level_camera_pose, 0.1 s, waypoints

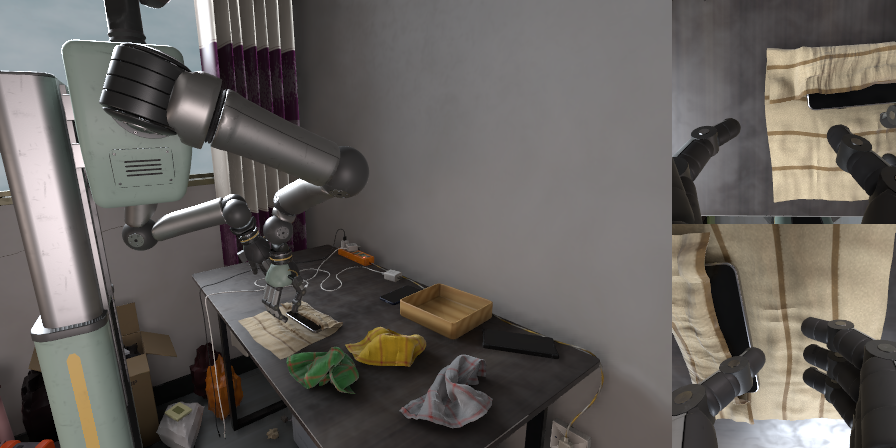R -153 466 933, 3 100 3, -77 4 -63, 30, tips 0 -24 144, 23 22 146, 0 23 146, -23 22 146. L -206 417 1043, 32 93 19, 50 0 -86, 69, tips 0 44 145, 23 -100 131, 0 -43 147, -23 -100 131. Base. Camera 1255, -1 23 97, 100 4 0
R462617483503600503423504437030t500500500i500500500m500500500r500500500 L448604511532593519550500414069t500500500i500500500m500500500r500500500 B500500500

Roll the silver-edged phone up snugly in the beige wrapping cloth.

R460619485504600504422506437028m500500501 L448604511534592520550500413069i500498497r500498497
